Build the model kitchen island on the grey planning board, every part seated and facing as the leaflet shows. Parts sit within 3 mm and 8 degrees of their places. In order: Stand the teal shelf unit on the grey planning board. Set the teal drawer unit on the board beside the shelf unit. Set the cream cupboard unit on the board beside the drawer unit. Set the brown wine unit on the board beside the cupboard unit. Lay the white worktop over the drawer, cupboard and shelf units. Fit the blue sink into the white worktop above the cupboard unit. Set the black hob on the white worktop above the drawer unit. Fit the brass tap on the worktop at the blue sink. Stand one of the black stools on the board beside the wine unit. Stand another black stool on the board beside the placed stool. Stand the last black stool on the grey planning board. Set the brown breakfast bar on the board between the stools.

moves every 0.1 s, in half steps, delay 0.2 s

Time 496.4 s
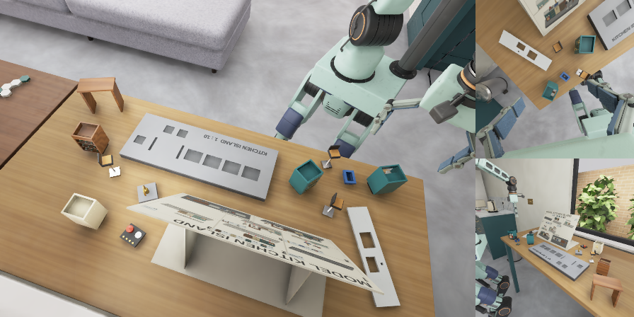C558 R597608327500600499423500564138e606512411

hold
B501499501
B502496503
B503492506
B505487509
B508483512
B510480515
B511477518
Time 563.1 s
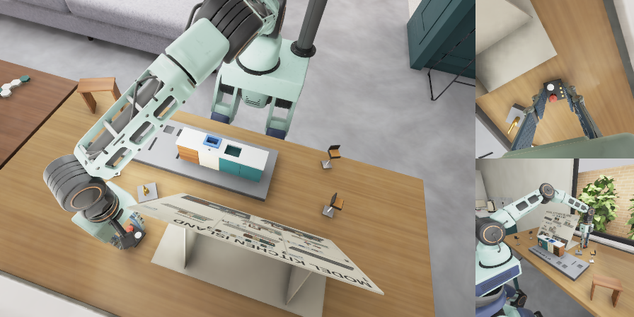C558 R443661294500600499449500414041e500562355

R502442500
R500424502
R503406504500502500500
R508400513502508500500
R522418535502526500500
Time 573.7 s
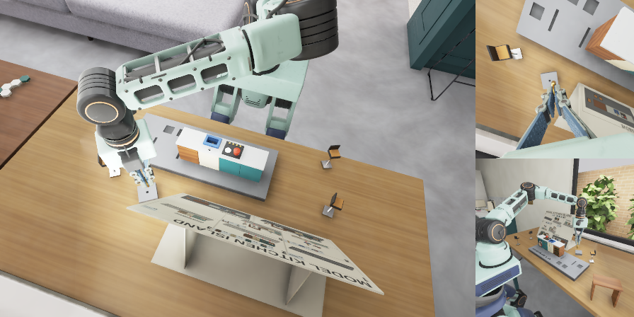C558 R451644323500600499592500540003e533559353

R532476519500432500500e522458531
R530478519500432500500e520458531
R530478519502432500500e518458533
R532478519502432500500e516458536
R534478519500432500500e515458540
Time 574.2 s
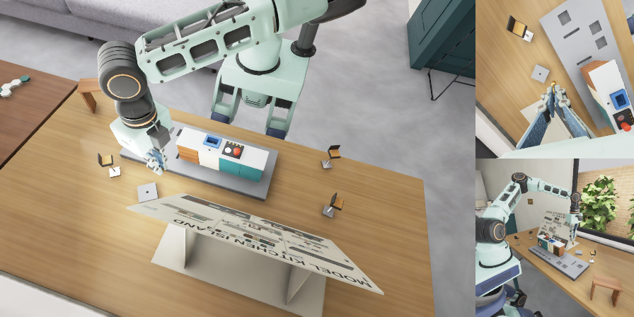C558 R461636329499600499548501588003e540547361

R532480519500432500500e513458542
R532480521502432500500e510458545
R532480521502434500500e508460545
R534480519500432498500e506460550
R534480519500432498500
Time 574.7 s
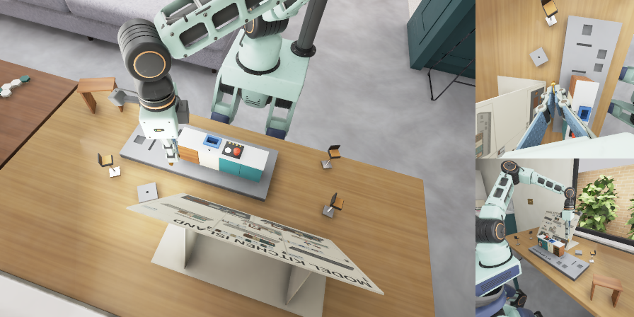C558 R469630334499600499485500599003e544535373

R532480521502432500500
R532480521502434500500
R534482519500434500500
R536482520500434500500e492464562
R539484524500436500500e491466566
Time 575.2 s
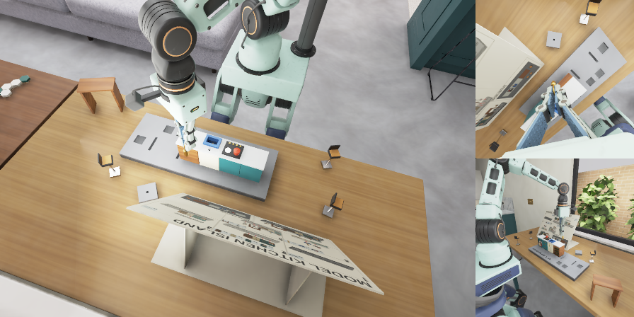C558 R478624340500600499429500571003e544524388

R546492529502450498500e491470566
R546500529502466498500e492476560
R530512519500482500500e497488531
R511520506500494500500
R502516500
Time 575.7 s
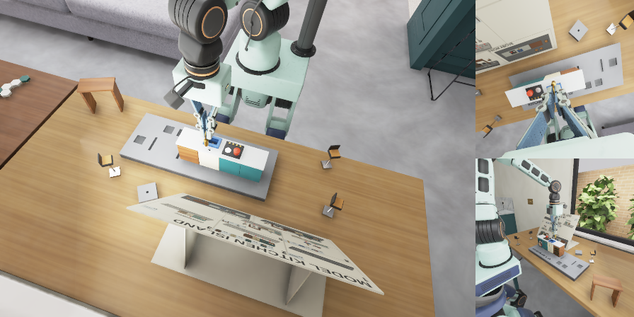C558 R489622347500600499405501531003e542515406

hold
hold
hold
hold
R502504498
R502508498
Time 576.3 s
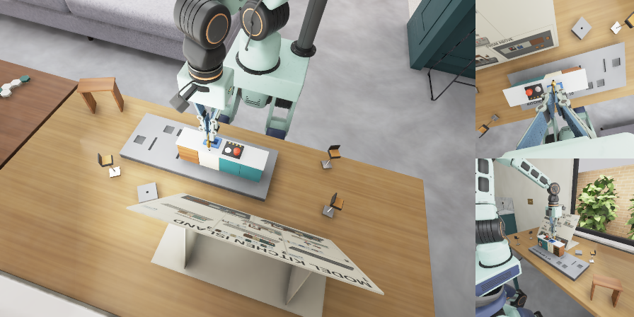C558 R490625347500600499405501530003e542515406

R502508498
R500506500
R500506500
R500506500
R500506500
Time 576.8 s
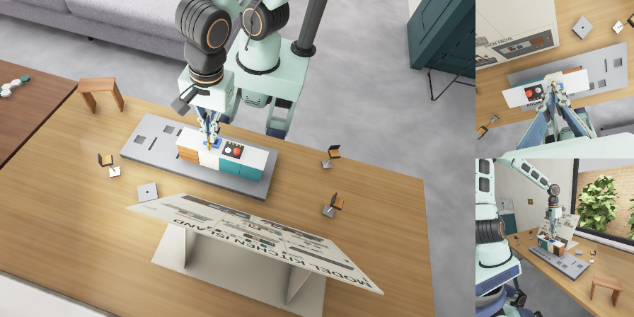C558 R490627347500600499405501530003e542516405

R500506500
R500506498
R500506500
R500506500
R500504500
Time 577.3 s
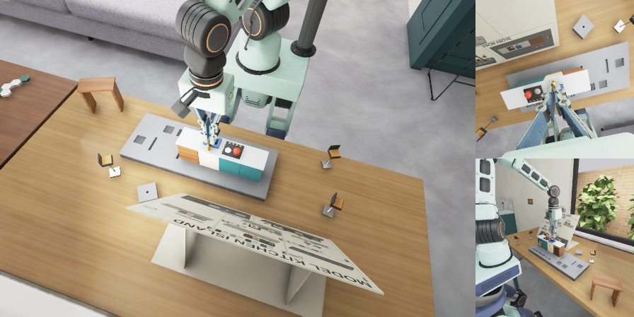C558 R490629347500600499405501530003e543516403

R500506500
R500508500
R500500500
hold
hold
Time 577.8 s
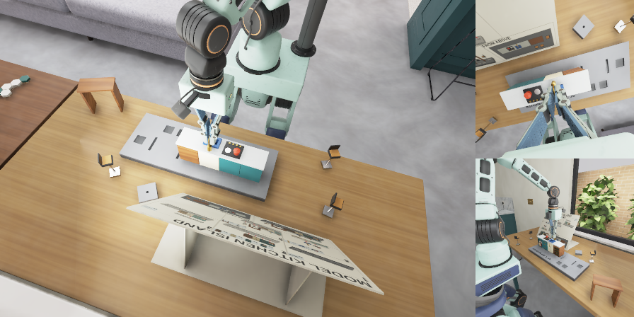C558 R490629347500600499405501530003e543516403

hold
hold
hold
R500500500500500500514
hold
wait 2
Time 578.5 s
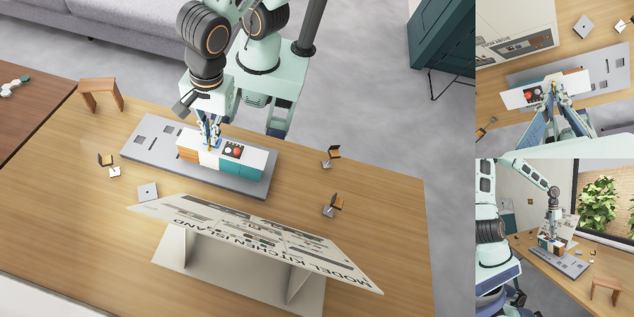C558 R490629347500600499405501530013e542516403

hold
R500484500
R504464499
R525450492502498500500
R554446485502496500509
R583464476500492502500e523494537
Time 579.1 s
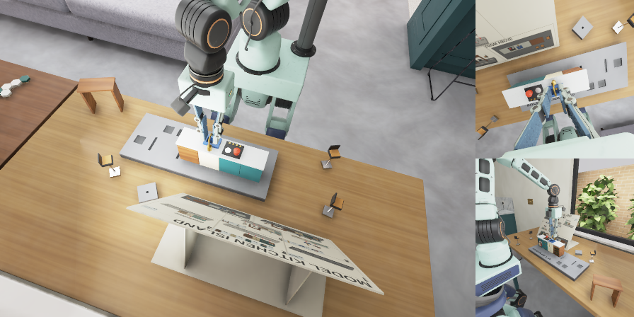C558 R490627347500600499405500530020e542515406

R603488472500486502515e536502520
R614506468502482500500e538508510
R617516472502480498510e537510504
R617520482500480498500e536508508
R616520492500482500500
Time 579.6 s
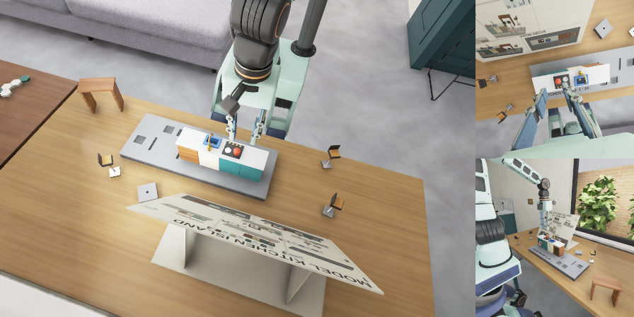C558 R513618340499600500402499521037e548514414

R579514499500488498500e502498512
R531506501500494498500e467488508
Re448484503
Re449486501
R500500500e457490499
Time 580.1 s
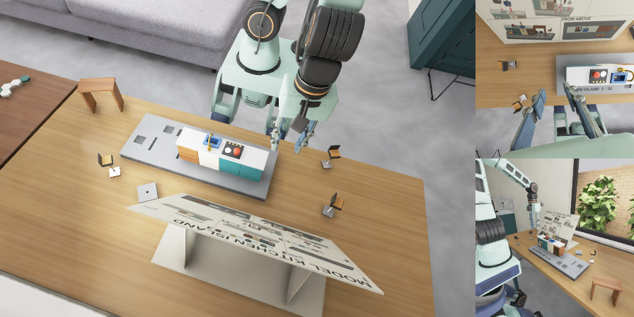C558 R537622338499600500400499508045e552515416

Re464492500
R525504504500496500503
R573512512500488500500
R610520524500482500500
R616522535500480500500e506500511
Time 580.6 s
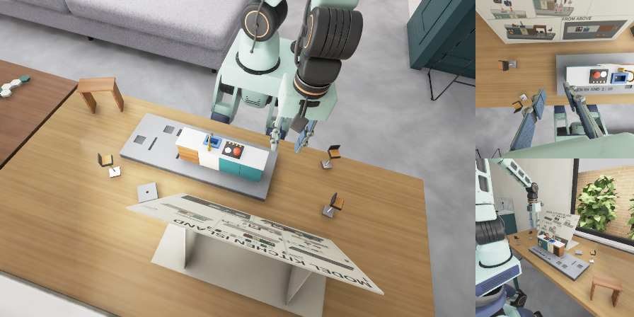C558 R538622338500600500400500506046e542512416

R608522538500482500500e499500506
R600524538500484500500e502500498
R585530534500488498500e509502492
R566534527e519506491
R543534517502498498500e523508490
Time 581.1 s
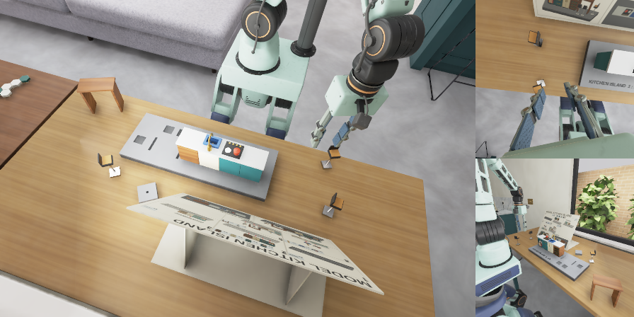C558 R568628347499600500401499490048e545513418

R522530508
R505522503
R500510500
hold
hold
